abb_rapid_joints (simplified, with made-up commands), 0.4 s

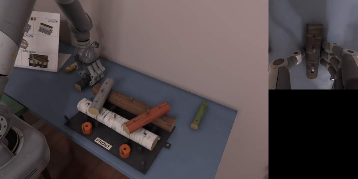R joints -7 38 15 102 -30 50 107, 583 162 27, 0 -4 -100, 3 -100 4, 46, tips 0 -36 176, 30 34 178, 0 34 178, -30 34 178. Torso joints 725. Base. Camera -12 -451 640, 67 39 -64, 53 -85 3
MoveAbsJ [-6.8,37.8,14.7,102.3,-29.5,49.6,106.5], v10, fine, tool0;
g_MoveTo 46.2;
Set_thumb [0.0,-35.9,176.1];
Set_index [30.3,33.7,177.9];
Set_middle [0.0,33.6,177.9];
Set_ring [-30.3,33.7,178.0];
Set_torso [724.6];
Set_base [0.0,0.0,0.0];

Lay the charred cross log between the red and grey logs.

MoveAbsJ [-6.9,38.0,14.6,102.3,-29.5,49.4,106.6], v10, fine, tool0;
g_MoveTo 22.9;
Set_thumb [0.0,-18.3,171.7];
Set_index [30.3,24.9,176.3];
Set_middle [0.0,25.1,176.3];
Set_ring [-30.3,24.2,176.5];
